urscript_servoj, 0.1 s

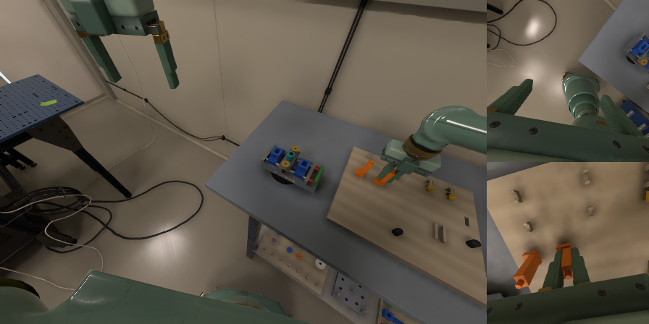R joints 98 52 -107 81 116 -86 76, 547 -368 53, 0 0 -100, -39 -92 0, 13. L joints 145 50 -111 104 161 -120 92, 444 259 358, 0 0 -100, 0 -100 0, 110. Torso joints 286. Base. Camera 162 14 514, 61 12 -78, 19 -98 0
servoj([1.7051, 0.9156, -1.8590, 1.4133, 2.0327, -1.4926, 1.3286]) # right
rq_move(224) # right
servoj([2.5265, 0.8682, -1.9460, 1.8135, 2.8186, -2.0979, 1.5994]) # left
rq_move(0) # left
set_torso([0.286])
set_base([0.000, 0.000, 0.0000])

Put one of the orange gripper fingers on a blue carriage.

servoj([1.7078, 0.9152, -1.8584, 1.4124, 2.0357, -1.4965, 1.3290]) # right
rq_move(255) # right
set_base([0.000, 0.000, -0.0002])
